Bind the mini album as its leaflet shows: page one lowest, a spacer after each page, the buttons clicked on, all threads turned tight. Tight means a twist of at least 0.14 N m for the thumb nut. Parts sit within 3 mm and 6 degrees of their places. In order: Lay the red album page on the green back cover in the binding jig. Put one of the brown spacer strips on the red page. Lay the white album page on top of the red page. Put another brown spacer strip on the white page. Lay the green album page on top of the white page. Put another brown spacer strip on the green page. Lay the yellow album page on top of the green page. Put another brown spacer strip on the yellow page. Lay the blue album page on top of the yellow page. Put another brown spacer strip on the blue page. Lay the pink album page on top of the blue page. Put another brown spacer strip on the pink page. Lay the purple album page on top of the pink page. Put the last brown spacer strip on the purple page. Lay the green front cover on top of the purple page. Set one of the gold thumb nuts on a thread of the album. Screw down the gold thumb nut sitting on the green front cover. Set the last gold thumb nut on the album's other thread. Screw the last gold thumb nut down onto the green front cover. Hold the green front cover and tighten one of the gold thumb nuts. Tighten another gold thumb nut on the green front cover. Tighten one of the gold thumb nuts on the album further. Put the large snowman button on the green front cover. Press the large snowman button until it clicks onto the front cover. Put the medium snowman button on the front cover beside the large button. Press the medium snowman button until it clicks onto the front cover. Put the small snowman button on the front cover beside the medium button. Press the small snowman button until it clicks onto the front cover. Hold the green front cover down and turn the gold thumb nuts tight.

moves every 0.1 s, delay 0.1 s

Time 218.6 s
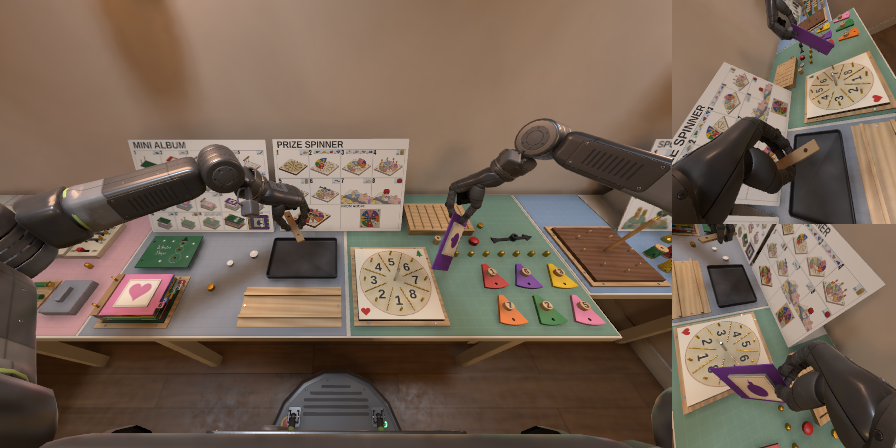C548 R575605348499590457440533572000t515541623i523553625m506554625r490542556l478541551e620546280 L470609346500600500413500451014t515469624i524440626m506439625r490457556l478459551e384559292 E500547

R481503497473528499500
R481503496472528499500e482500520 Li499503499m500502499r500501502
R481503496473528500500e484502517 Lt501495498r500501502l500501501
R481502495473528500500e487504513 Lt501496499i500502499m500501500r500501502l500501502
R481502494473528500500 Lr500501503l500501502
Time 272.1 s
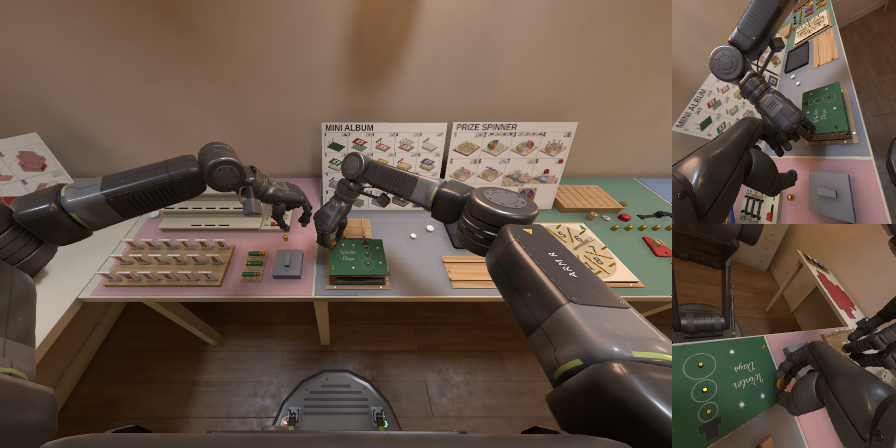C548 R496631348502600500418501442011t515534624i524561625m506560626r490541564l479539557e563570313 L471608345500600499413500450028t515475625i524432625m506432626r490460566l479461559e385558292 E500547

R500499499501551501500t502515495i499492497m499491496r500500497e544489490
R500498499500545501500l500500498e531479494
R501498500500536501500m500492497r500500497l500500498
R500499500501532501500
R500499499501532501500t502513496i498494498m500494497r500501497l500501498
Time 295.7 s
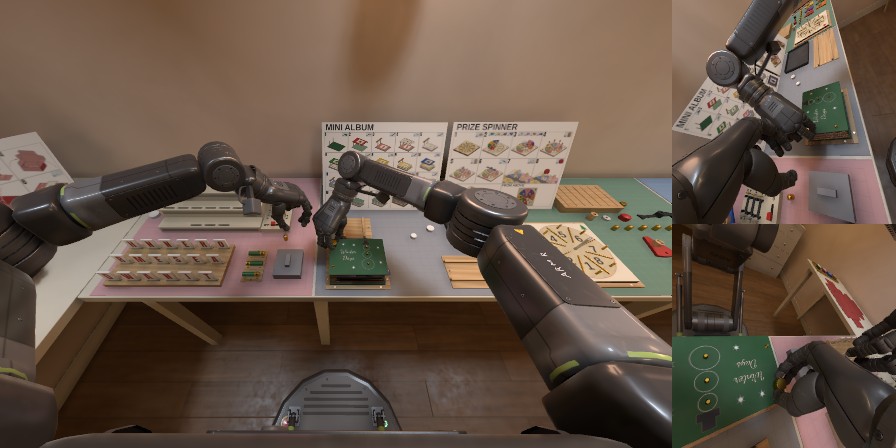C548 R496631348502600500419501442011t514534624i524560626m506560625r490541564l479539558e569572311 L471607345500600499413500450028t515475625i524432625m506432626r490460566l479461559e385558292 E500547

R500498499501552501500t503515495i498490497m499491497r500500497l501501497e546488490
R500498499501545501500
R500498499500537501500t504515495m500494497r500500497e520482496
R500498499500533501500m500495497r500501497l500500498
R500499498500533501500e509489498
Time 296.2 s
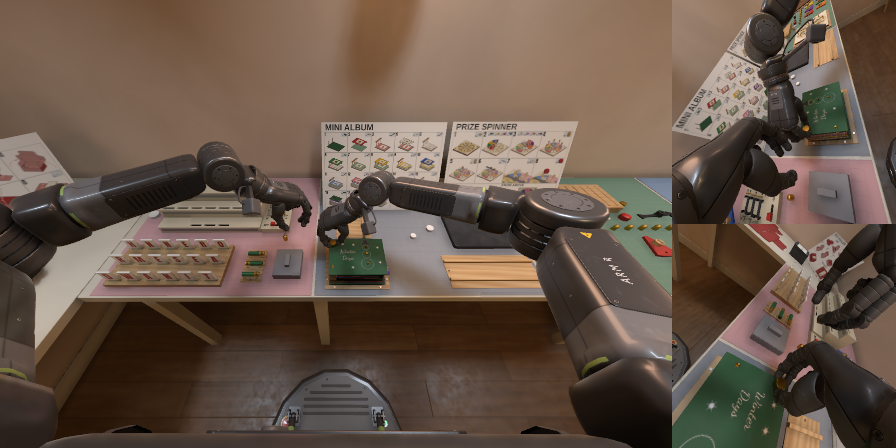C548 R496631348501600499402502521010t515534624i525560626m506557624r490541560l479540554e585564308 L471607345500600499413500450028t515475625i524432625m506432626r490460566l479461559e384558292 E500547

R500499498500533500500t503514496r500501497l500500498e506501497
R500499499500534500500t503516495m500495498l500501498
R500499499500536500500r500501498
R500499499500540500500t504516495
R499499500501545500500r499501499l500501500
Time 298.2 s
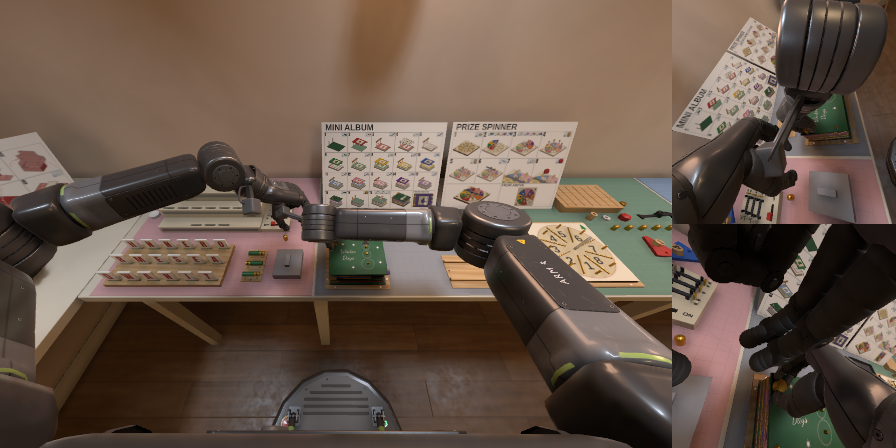C548 R495631348499600500536501593015t513530625i524559625m505559625r490542556l478541551e565576311 L471607345500600499413500450028t515475625i524432625m506432626r490460566l479461559e385558292 E500547

R502499499500448500500t501496499m501506500r500498503l500499504e543485493
R503499498499446500500i500504500r500499506l500499503
R502499498499450500500t501500500m501502501r500499504l501499505e531483493
R501499499500453500500r500500503l501499504e520477497
R501499499500458501500r500500502l501499504
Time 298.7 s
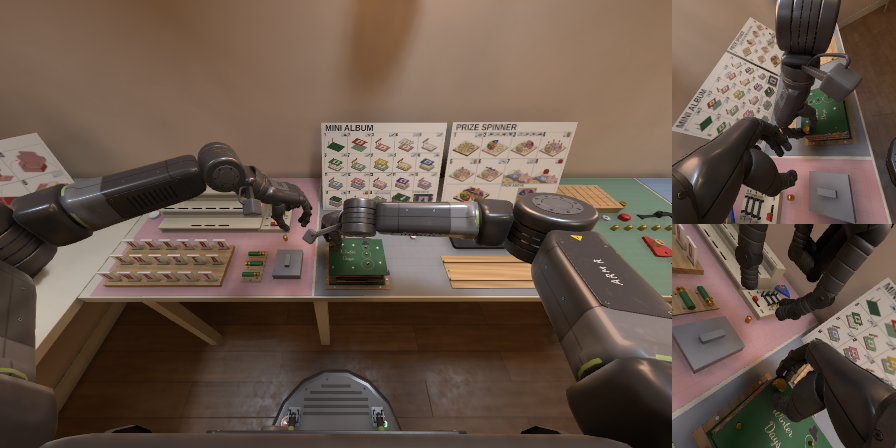C548 R495632348501600499443502582025t515526624i524566625m506566625r490541562l478540556e585565308 L471608345500600499413500450028t515475625i524432625m506432626r490460566l479461559e384558292 E500547

R501498500500464501500t500501500r500500502
R502499500500467501500r500500502
R501499500499468500500r500500502l500500501
R501499500499468500500r500500502
R500498499500467501500e490524500
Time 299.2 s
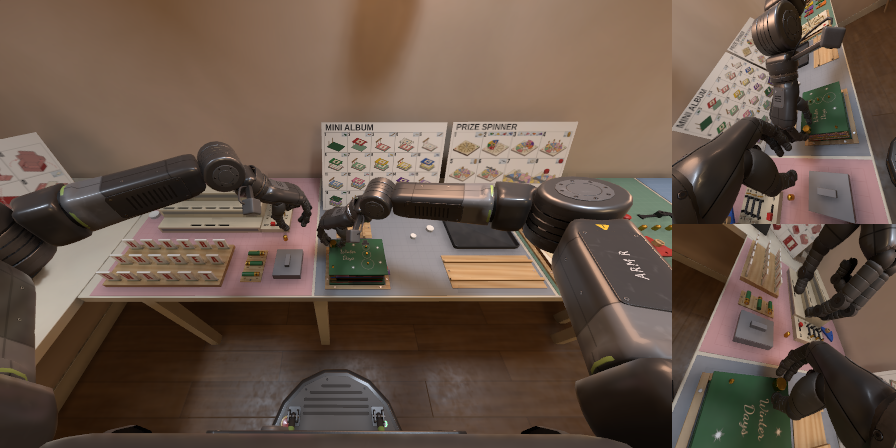C548 R496631348501600499407502536024t515527624i524566625m507566625r490540564l479539559e586562308 L471607345500600499413500450028t515475625i524432625m506432626r490460566l479461559e384558292 E500547

R500499499500464501500
R501499498500458500500
R501499499500452500500
R500499499500448500500
R500499499500447500500
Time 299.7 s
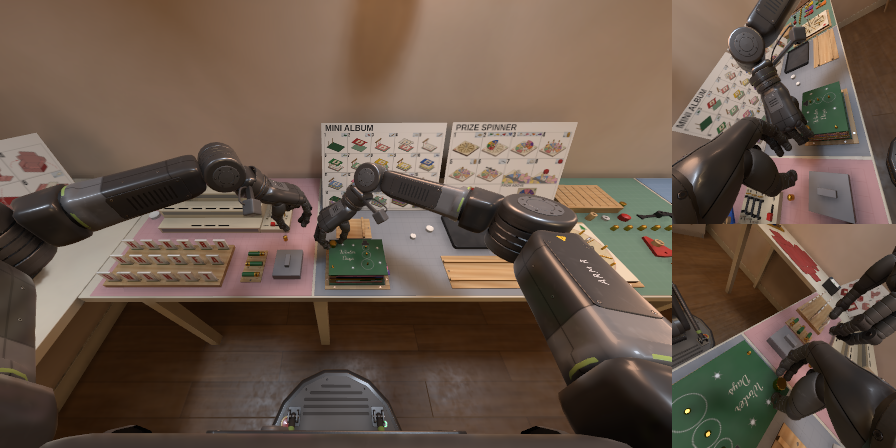C548 R496631348501600500411500455024t515527624i524566625m507566625r490540566l478539560e568572312 L471608345500600499413500450028t515475625i524432625m506432626r490460566l479461559e384558292 E500547

R500499499501446499500e434491508
R500498499501448499500
R501497499500466499500
R502498499500487499500
hold
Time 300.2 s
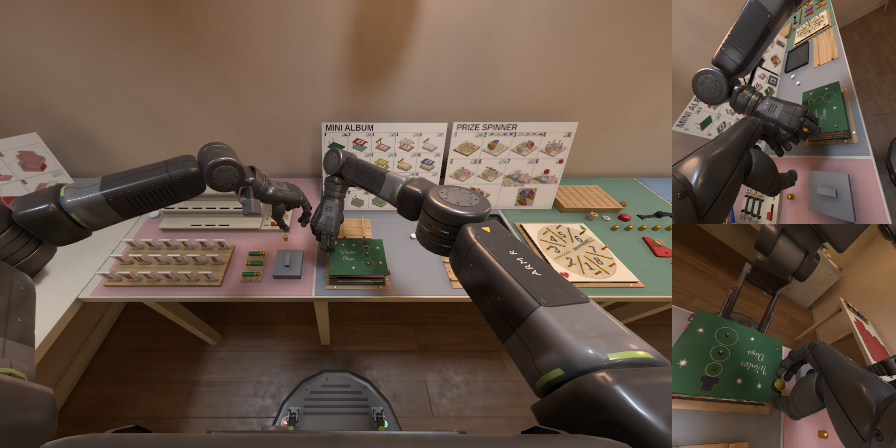C548 R495631348499600500469500405024t515527624i524566625m507566625r490540566l478539560e545569313 L471608345500600499413500450028t515475625i524432625m506432626r490460566l479461559e385558292 E500547

hold
hold
hold
Rt500505500i500495500m500494500
R500499499501501500500
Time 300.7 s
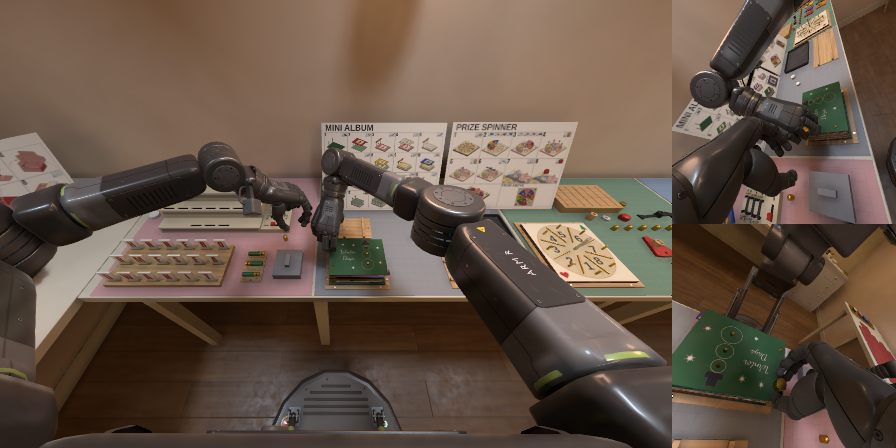C548 R496631348500600500471500404024t515527624i524566625m507566626r490540566l478539560e543569313 L471608345500600499413500450028t515475625i524432625m506432626r490460566l479461559e385558292 E500547

R501499499501502500500t500505500i500495500m500494500
R502499499500502500500t500504500i500495500m500494500
R501499499500502500500t500504500i499500500m500499500
R501499499500505500500t501503499i499498499m500497498
R502500499500523500500t501509497i499495498m499495497r500500498l501500498
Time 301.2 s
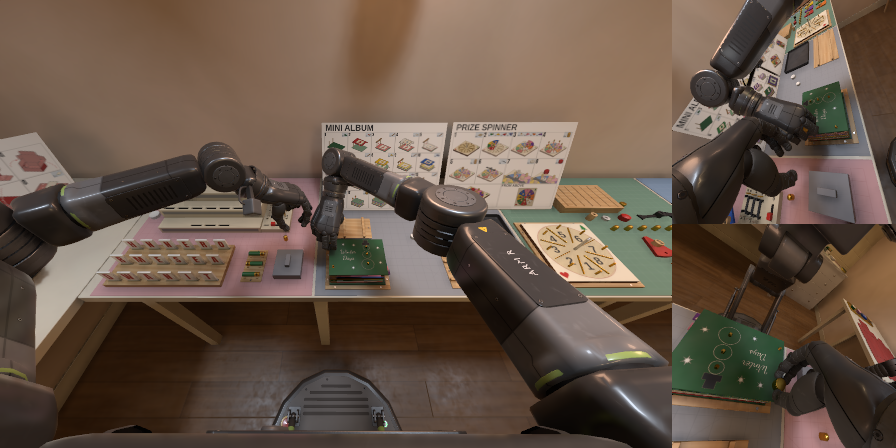C548 R495631348501600501467501405014t515532625i524562626m507560626r490540566l478539560e545569313 L471608345500600499413500450028t515475625i524432625m506432626r490460566l479461559e385558292 E500547

R502500499500543500500t502515495i499491497m499491496r500500497e555506500
R502499499500552501500t502516494l501500497
R501499498500553501500t503516495i498491497r500500497e560503491
R501498498500554501500r500500497l501500497
R500498498501551501500m500492497e545489490
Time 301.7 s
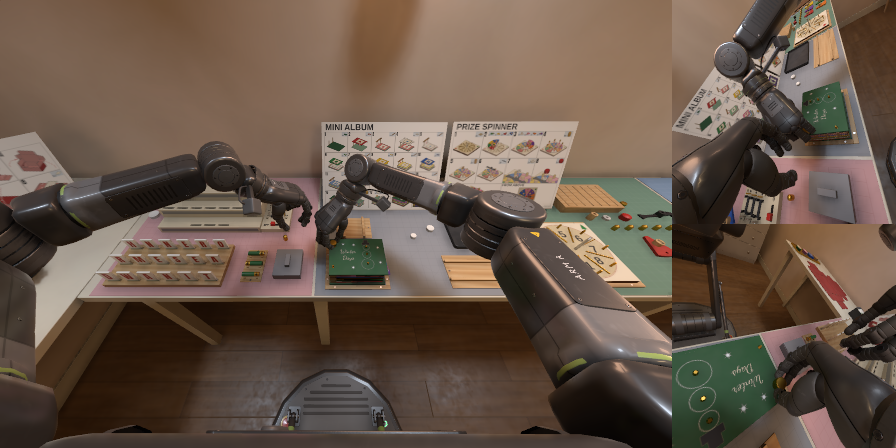C548 R496631348502600500413501451010t514535624i524560625m506559625r490540563l479539557e569571311 L471607345500600499413500450028t515475625i524432625m506432626r490460566l479461559e384558292 E500547

R500499499501544501500t503515495r500500497l500500498
R500499499500537501500m500493497l500500498e520480496
R500499499500533501500
R500499498500533501500r500501498l500501498e509488498
R500499498500533501500e505501498
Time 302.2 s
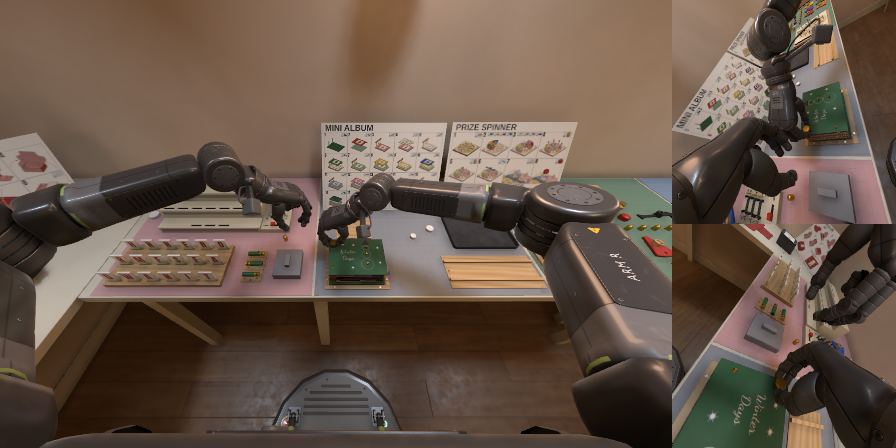C548 R496632348501600499404501527010t514534624i524560625m506558625r490540559l479539553e585563308 L471608345500600499413500450028t515475625i524432625m506432626r490460566l479461559e384558292 E500547

R500499499500533500500
R500499499500535500500r500501499l500501499
R499499499500539500500
R499499500500544500500
R499499500501548500500r499501499l500501499
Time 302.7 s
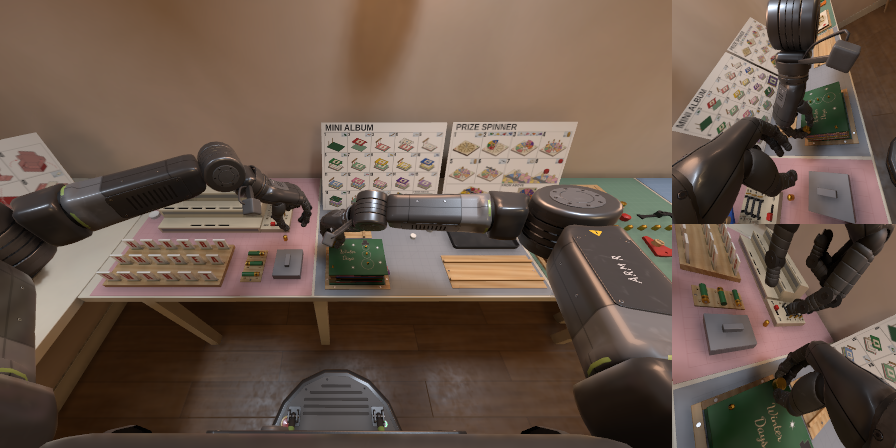C548 R496632348500600499447501585010t514534624i524560625m506558625r490542557l478541552e583568308 L471607345500600499413500450028t515475625i524432625m506432626r490460566l479461559e384558292 E500547

R499499500501552500500e463514509
R500499500500554500500
R500498500500552499500
R500498500500534499500
R500499500500514499500t505517494i499494498r500501500
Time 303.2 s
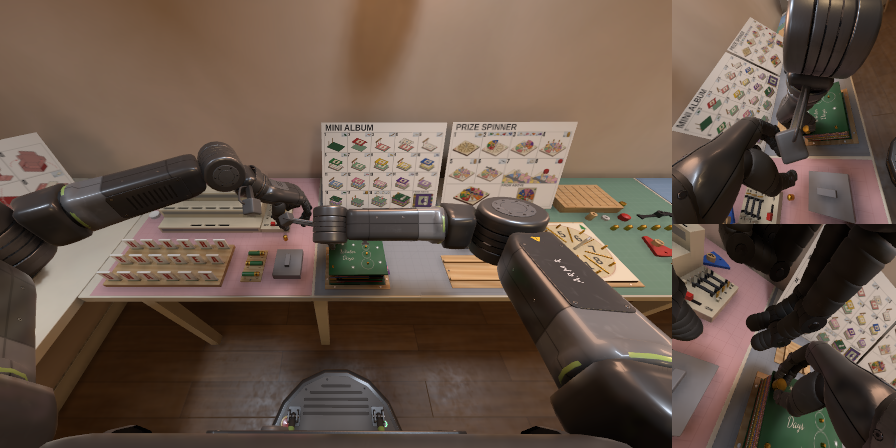C548 R496632348499600500535501594010t513533624i524559625m506558625r490542556l478542551e565576311 L471607346500600499413500450028t515475625i524432625m506432626r490460566l479461559e385558292 E500547

hold
hold
R501498500500499499500t505514496i499495499m500495498
Rt502505499i500498499m500498499
R500498501500499500500t500499500i500500499m500501500
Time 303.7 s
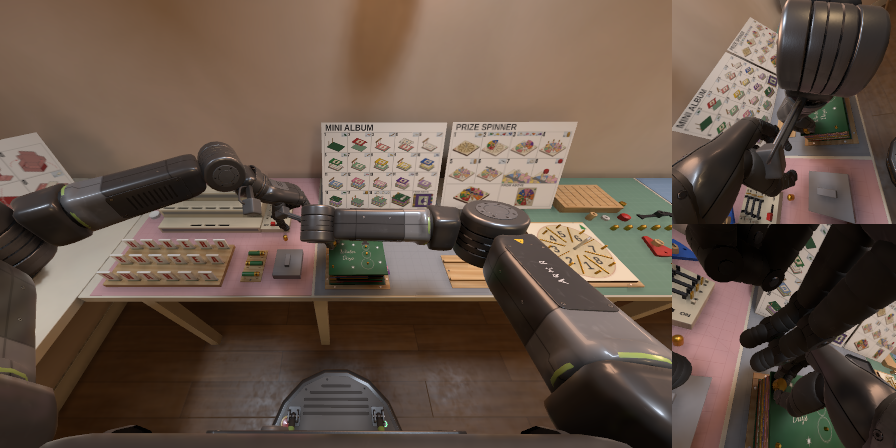C548 R496632348499600500540500592011t513533624i524559625m506558625r490543556l478542551e564576312 L471607346500600499413500450028t515475625i524432625m506432626r490460566l479461559e385558292 E500547

R500499500499495500500i500501500
R501499500499476500500t500499500i500502500m500502500e520490499
R501499499499457500500t500499500i500503501m500503500
R502499499500448500500t500497500i500504500m500504500e542484494
R502499498500446500500t500497499
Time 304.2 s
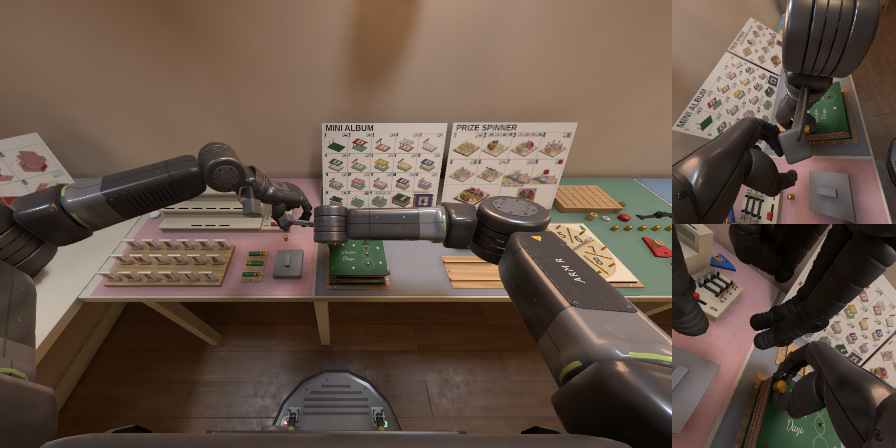C548 R495632348500600499497501600017t513529624i524561625m506561625r490543556l478542551e577571310 L471608346500600499413500450028t515475625i524432625m506432626r490460566l479461559e385559292 E500547

R502499498500449500500
R502499499499453500500t501500500i500502500m500502500r500500503l500499501e520477496
R502499500499458500500t502501501m500502500r500498506l501498505
R501498500500463501500r500499503
R501499500500467501500r500497504l500499503
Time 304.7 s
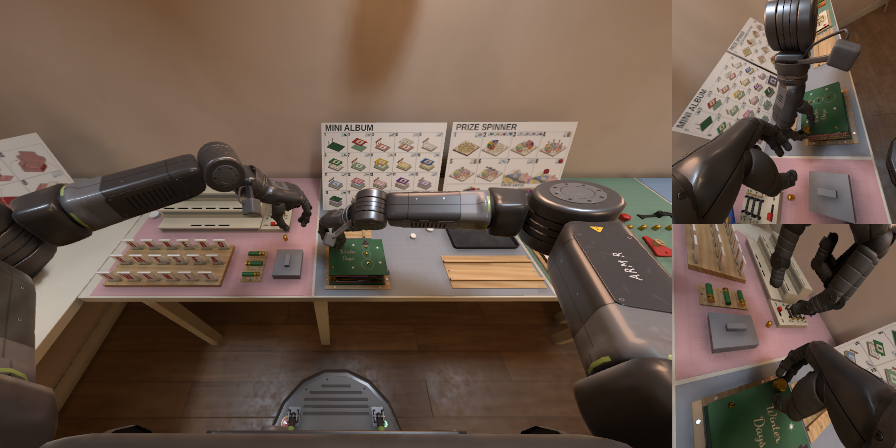C548 R495632348501600499426502567023t513527624i524565625m506565625r490542559l478541552e585562308 L471607345500600499413500450028t515475625i524432625m506432626r490460566l479461559e384558292 E500547

R501498500500469500500t501500500r500499504l501499503
R500498500500468500500i500501501r500499505
R500499499500468501500r500500502l501499503e491526500
R500499499500466501500r500500502e486535499
R501499499500459500500e473530503
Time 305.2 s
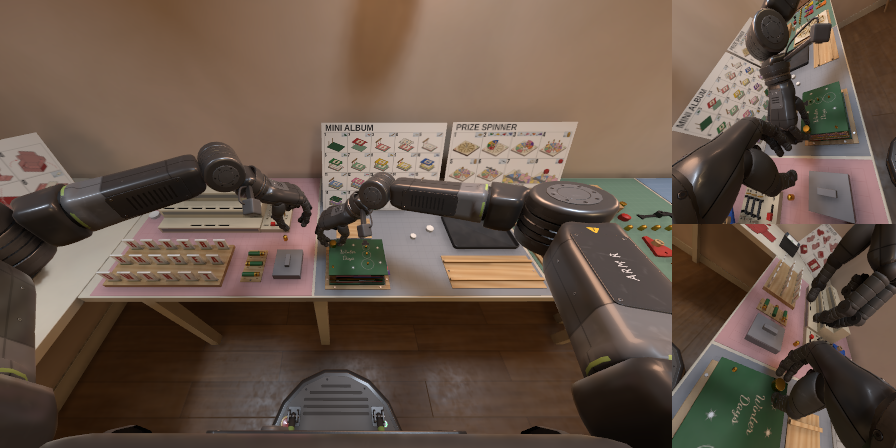C548 R495631348501600500401501512023t515528625i524566626m506566625r490540565l479539558e584566308 L471608345500600499413500450028t515475625i524432625m506432626r490460566l479461559e385558292 E500547

R501499499500451500500l500501501
R500499499500447500500
R500499499500446499500
R500498499500446499500e434486508
R500498499500448499500
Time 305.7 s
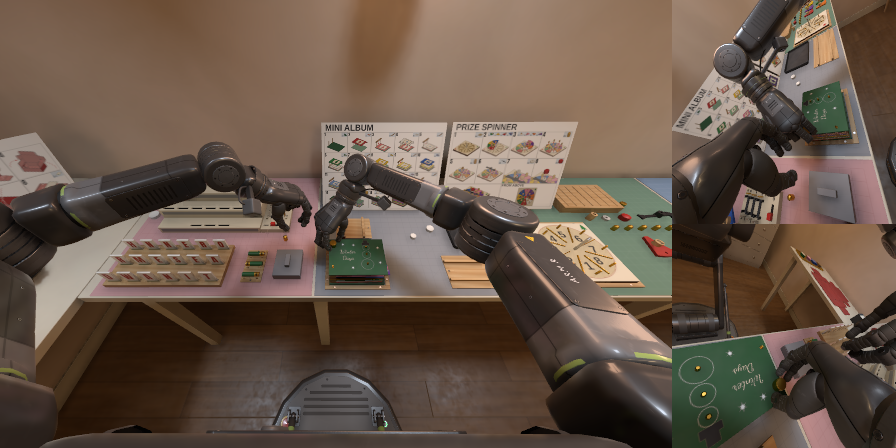C548 R496631348500600500428500431024t515528625i524566626m506566625r490540566l479539559e562574312 L471608345500600499413500450028t515475625i524432625m506432626r490460566l479461559e385558292 E500547

R501497499501466499500
R502498499501487499500
hold
hold
hold
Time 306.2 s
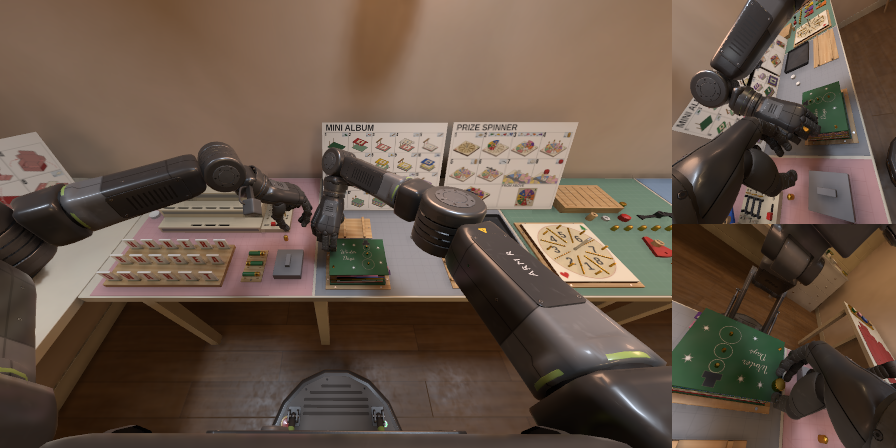C548 R496631348500600500471500404023t515528625i524566626m506566625r490540566l479539559e544570313 L471607345500600499413500450028t515475625i524432625m506432626r490460566l479461559e385558292 E500547

hold
Rt500506500i500493500m500495500
R501499498500501500500
R501499498500502500500i500493500m500495500
Rt500501500i500493499m500495500
